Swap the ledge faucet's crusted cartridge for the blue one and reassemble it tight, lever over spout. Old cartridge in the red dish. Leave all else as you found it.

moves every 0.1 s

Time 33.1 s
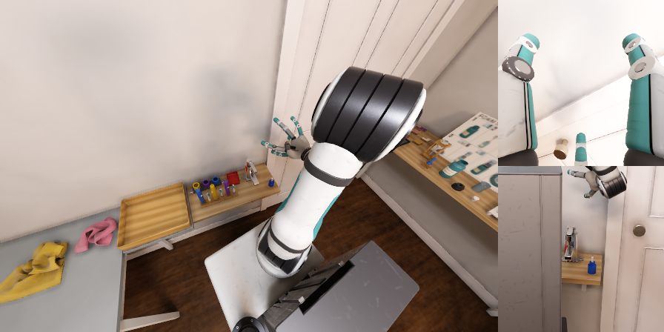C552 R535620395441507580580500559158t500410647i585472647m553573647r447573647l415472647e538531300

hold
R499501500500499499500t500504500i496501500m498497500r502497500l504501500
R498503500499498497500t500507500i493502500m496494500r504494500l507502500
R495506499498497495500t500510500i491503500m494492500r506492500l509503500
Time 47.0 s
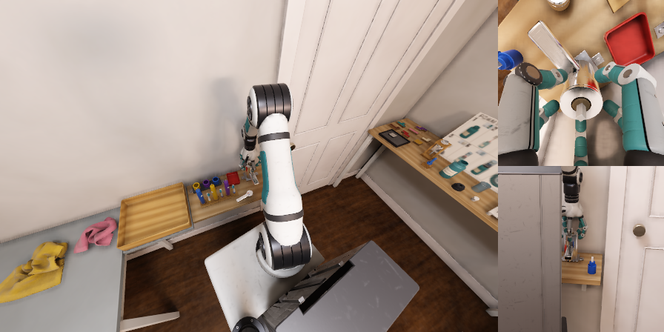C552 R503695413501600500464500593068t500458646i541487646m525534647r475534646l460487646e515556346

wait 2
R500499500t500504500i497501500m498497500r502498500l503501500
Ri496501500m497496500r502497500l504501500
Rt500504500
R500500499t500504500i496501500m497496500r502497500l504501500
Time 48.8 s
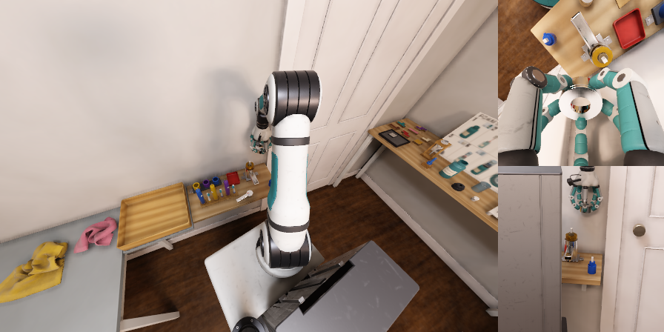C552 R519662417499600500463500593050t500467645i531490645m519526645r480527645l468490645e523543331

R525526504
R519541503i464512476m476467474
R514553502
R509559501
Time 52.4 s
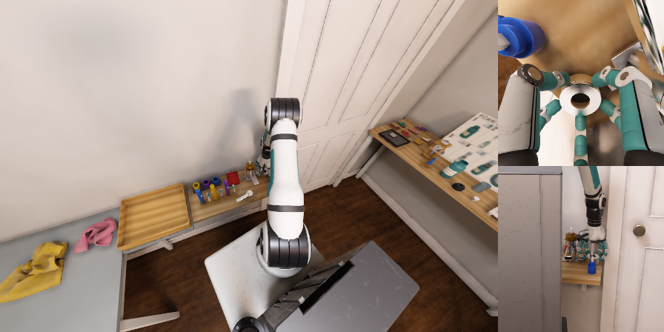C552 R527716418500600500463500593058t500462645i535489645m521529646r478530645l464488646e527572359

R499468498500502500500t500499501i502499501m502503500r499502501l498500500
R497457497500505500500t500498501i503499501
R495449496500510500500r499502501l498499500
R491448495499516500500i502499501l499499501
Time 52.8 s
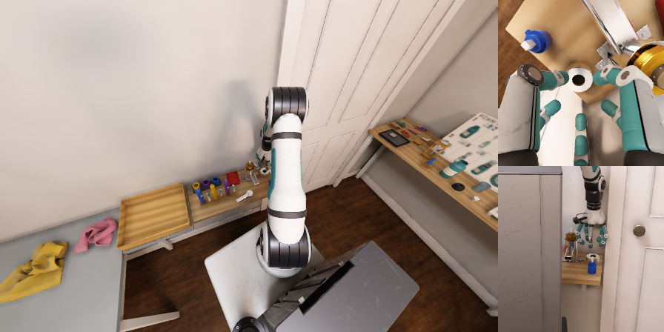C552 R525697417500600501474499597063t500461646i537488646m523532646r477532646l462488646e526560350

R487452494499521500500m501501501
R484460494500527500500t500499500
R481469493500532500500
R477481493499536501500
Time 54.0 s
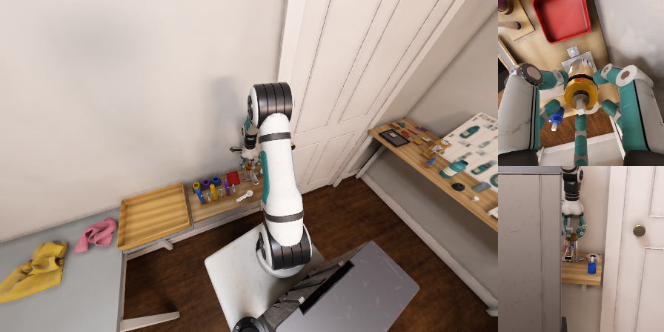C552 R502693413500600500581501559064t500460646i538487647m524533647r477532646l462487647e515555345

R500510499
R501504499
hold
hold
hold
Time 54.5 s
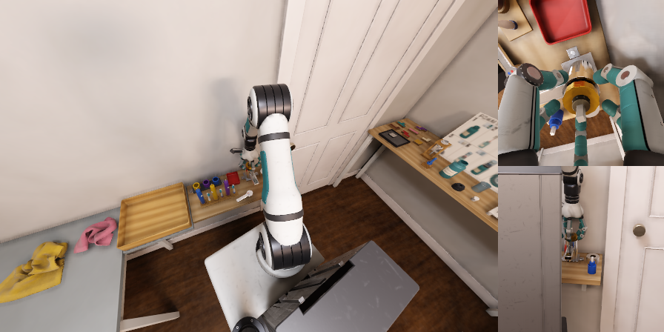C552 R502695413500600500580501559064t500460646i538487647m524533647r477532646l462487647e515557346

Ri498501500m499498500r501499501l502501500
Rt500504501i495502500m497495500r503496501l505502500
R500500499501500499500t500508501i492503500m495492500r505493500l508503500
R500500499501499499500t500510501i495502500m497495500r504495500l505502500
R500499499500499500500t500505500i495502500m496495500r504495500l505502500
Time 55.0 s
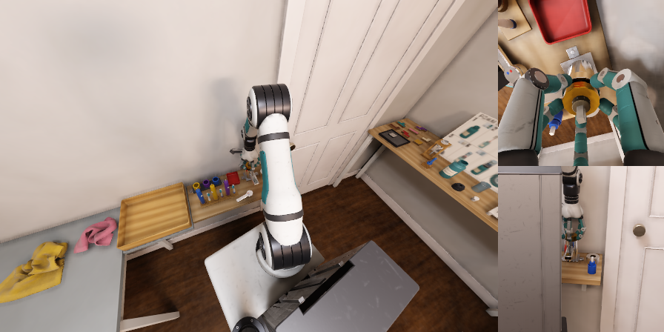C552 R502696413500600500580499560050t500468647i532490647m520527647r480527647l468490647e515557346

R501499499500499500500i499500499m498498499r501498499l502500499
R501499499500497500500t500508496i488504495m492489494r508488494l513504495
R500499499500495500500t500517491i477507488m485480487r515479487l524508488
R500499499500493500500t500525486i467511480m479471478r522471478l533511479
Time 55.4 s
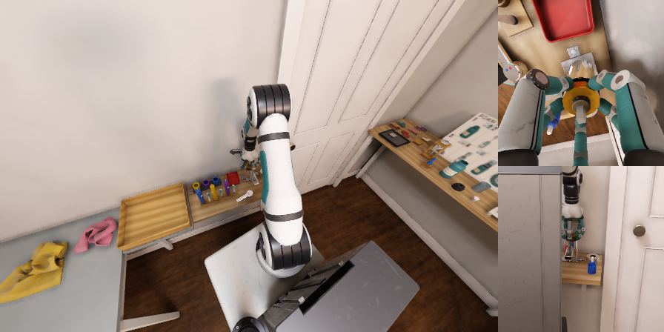C552 R502696413500600500576500564044t500471645i528491645m518524646r482525646l472490646e515557346

R500498499500489500500t500530482i461512472m475466471r526465470l540514471
R500497499500483500500t500532479i458513467m473463466r528462465l543515466
R500497499500476501500t500533478i457513466m473462464r528461463l543516464
R501497499500464501500
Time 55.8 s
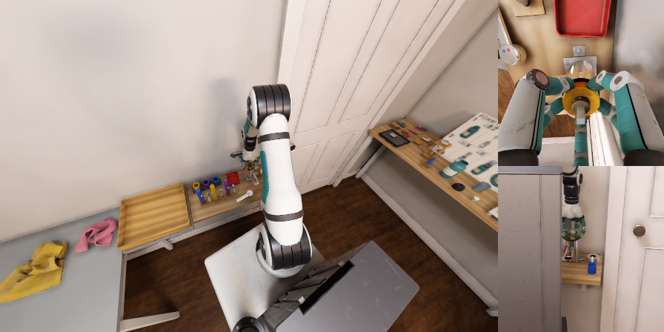C552 R502696413500600500553500585043t500472645i527492645m517524645r482525646l472490645e515557346

R501497499500454500500
R500497499500449500500
R500497500500448500500i457514465r528461462l543517464
R500497500500448500500
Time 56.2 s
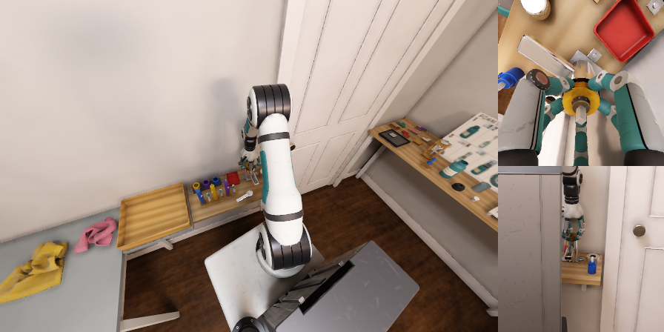C552 R503696413500600500479500598043t500472645i527491645m517524645r482525646l472490645e515557346

R500497500500448500500
R500497500500448500500
R500497500500448500500
R500497500500448500500
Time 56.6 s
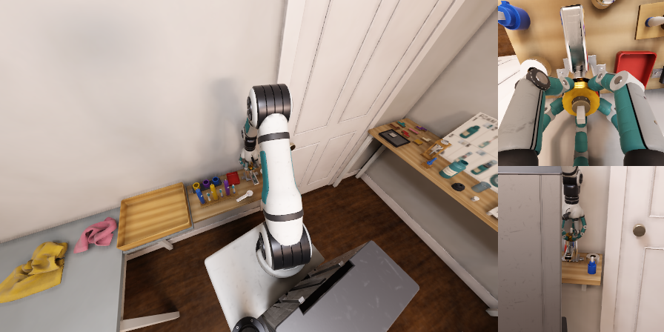C552 R503696413500600500422500562043t500471645i527491645m517524645r483525646l472490645e515557346

R500497500500448500500
R499497500500448500500
R499497499500449500500
R499497499500449500500
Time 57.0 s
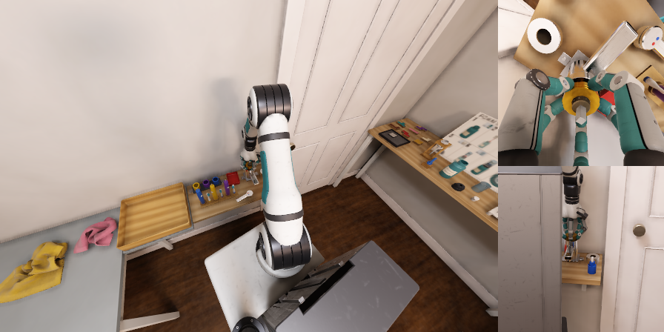C552 R503696413500600500402500479043t500471645i527491645m518523645r483525646l472490645e515557346

R499497499500448500500
R499497499500448500500
R499497499500448500500
R499497499500450500500m472463464r527460462l543518463
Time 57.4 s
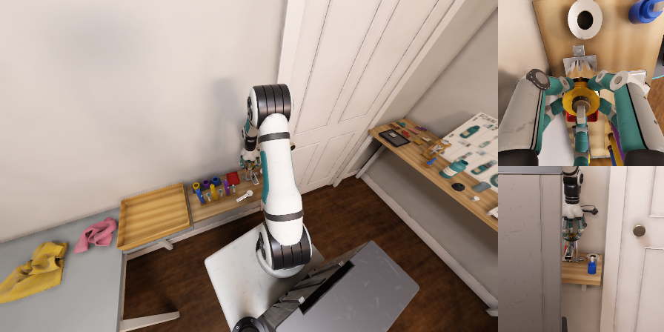C552 R503696413500600500446500416043t500471645i527491645m518523645r483525646l472490645e515557346

R499497499500458500500
R499497498501469500500
R499497498501484500500
R499497498500495500500
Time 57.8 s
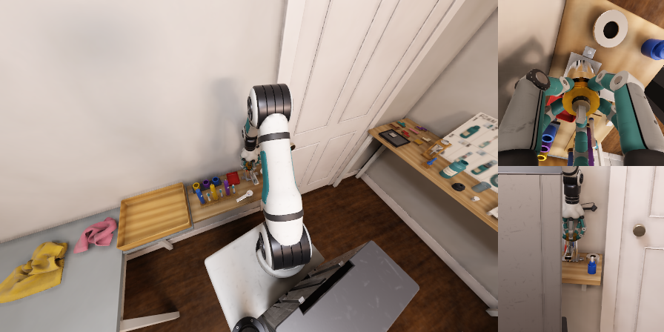C552 R503696413500600500480500402043t500471645i527491645m518523645r483525646l472491645e515557346

hold
hold
R500499499500500500500
hold
hold
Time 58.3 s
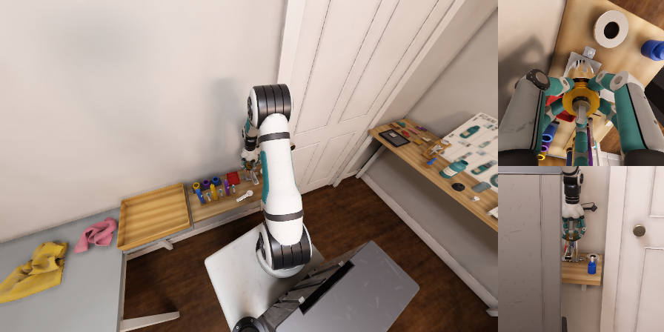C552 R503696413500600500482500402043t500472645i527491645m518524645r483525646l472491645e515557347

hold
R500499499
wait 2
Rt500532479m471463464r526460462
Rt500528483i462513472m474467471r524464469l539516470
R500498499t500513494i482506491m488484491r511482491l519508491
R499497498501501500500t500499500i499500500m500499500r501500500l501500500
R499497498501502500500i501500500m501500500r500501500l499500500
R500498499500502499500
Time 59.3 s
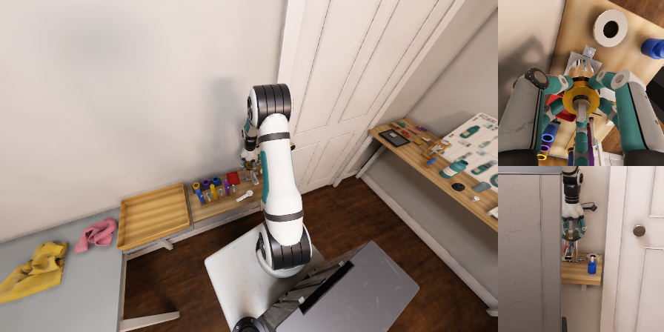C552 R502695413500600500480500402047t500469646i530490646m520525646r482526646l470490646e515556346

R500498499500504500500t500501499i499501499m499500499r500500499
R500499499500509500500t500499499i500500499m500501499r499501499l499500499
R500499498500524500500t500498499i501500499m500502499r498502499l497499499
R500499499500541500500t500498500m500503500r498502500
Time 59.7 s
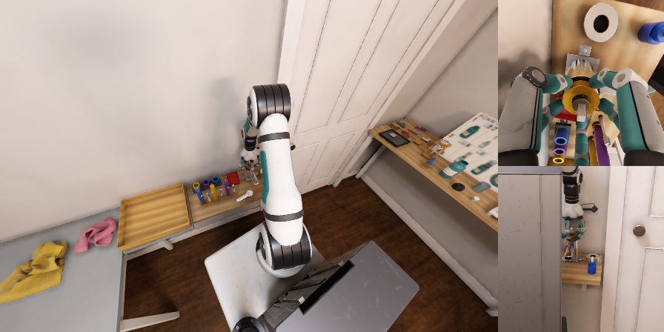C552 R502695413500600500462500407050t500468645i531489645m520526645r481527645l469490645e515557346

R500499499500549500500t500498500i501501499m500502500r499501500l498499500
R501499499500551500500i500501500m500501500l500500501
R501499499500552500500t500501500
R500499499500552500500t500500501i501500501r499501501l500500501
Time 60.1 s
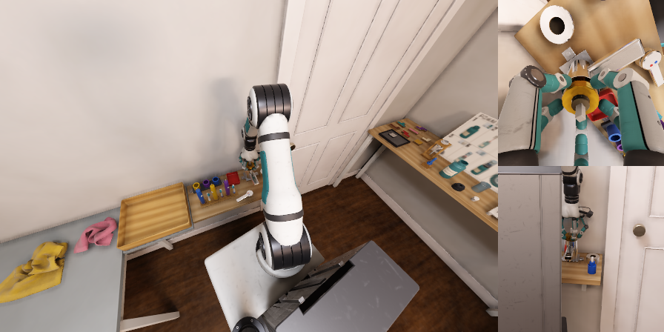C552 R503695413500600500405500469052t500466645i532490645m520528645r480528645l468489646e515557346

R500499499500552500500t500499501i502499501m501501501l498500501
R501499500500552500500t500498501
R501499500500552500500i502499501r499500500
R500499499501552500500t500498501m501501501r499500500l499499500
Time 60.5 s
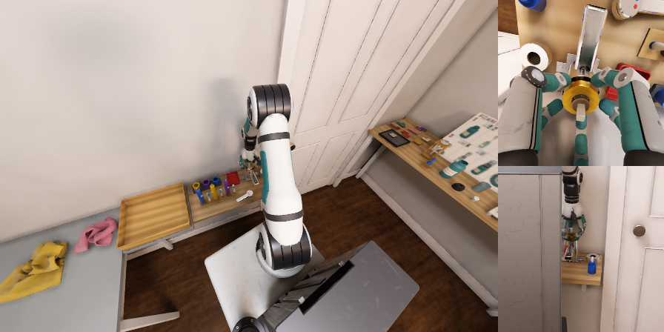C552 R503695413500600500407500536055t500465646i533490646m521529646r479529646l466489646e515557346

R500499499501551500500l499499500
R501499499500551501500i501499500
R501499499500552501500
R501499499500552500500
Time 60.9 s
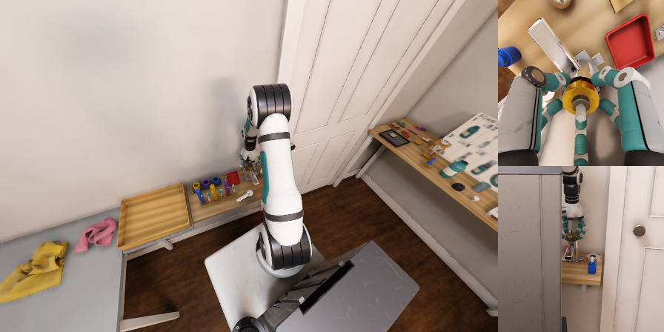C552 R502695413500600500469500595057t500464647i535489646m522529647r479529646l465488647e515556346

R500499499500552500500
R500499500500552500500r500501500
R500499500500552500500
R501499499500551500500
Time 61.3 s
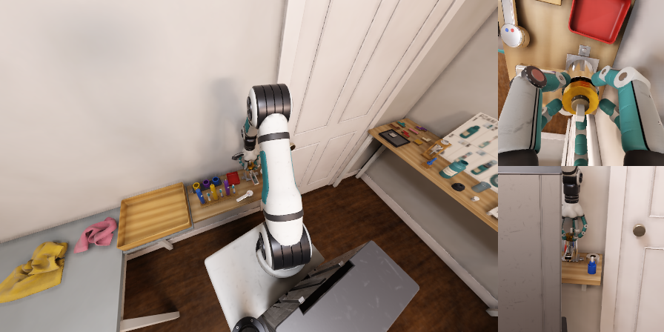C552 R502695413501600500546500589057t500464647i535488646m522529647r479530646l465488647e515557346

R501499499500549501500
R501499499501536501500
R500499499500520500500
R500499499500509500500
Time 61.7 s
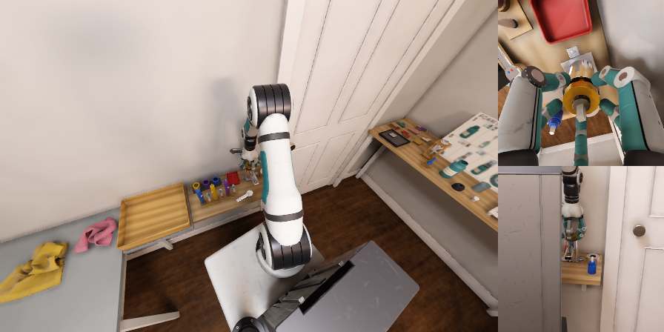C552 R502695413500600500581500559057t500464647i535488646m522529647r479530646l465488647e515556346

hold
hold
R501499499500499500500t500502500m499498500r500499500l501501500
Rt500505500i496501500m497495500r502496500l504502500
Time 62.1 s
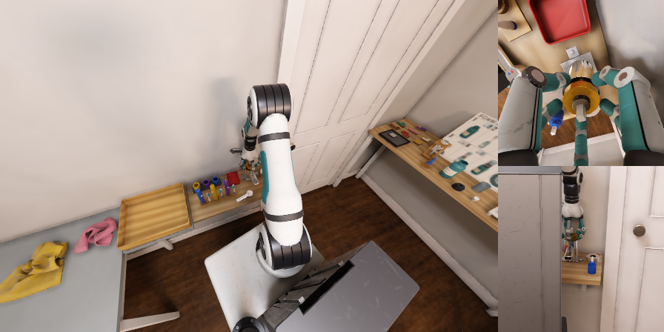C552 R502695413500600500581500559056t500464647i535488646m521529647r479530646l466489647e515556346

R501499499500499500500t500505500
R501499499500498500500t500505500i496502500m497496500r503496500l505501500
R501499499500495500500i496502500r503496500l504501500
R500499499500489500500t500508497i491503496m492490495r506492496l510503496
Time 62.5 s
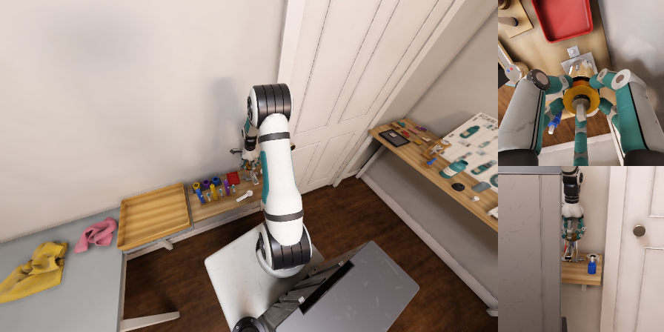C552 R503695413500600500577500564047t500469647i531490646m519526647r481526647l470490647e515556346

R500500499500473500500t500521489i473509486m481475483r517477485l527509485
R500500499500457500500t500527485i467510479m478469476r521471478l534511478
R501498499500450500500t500523487i471509483m481472480r519475482l530510482
R501498499500448500500t500522488i473508484l530509483
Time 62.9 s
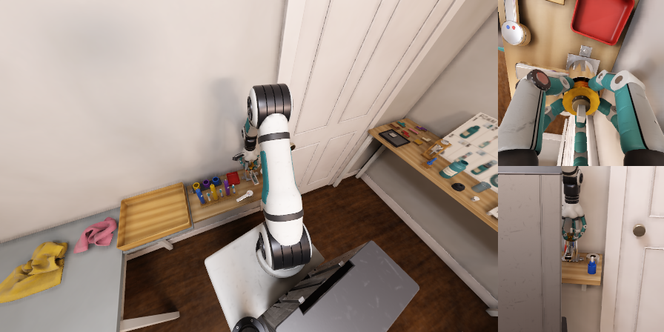C552 R503695413500600500524500597043t500471646i528491645m517524646r482524645l471492645e515557346

R501498499500448500500i472508484l530509482
R501498499501448500500t500524487i470509482m480471478r520473480l532509480
R500498500501448500500
R500498500500448500500
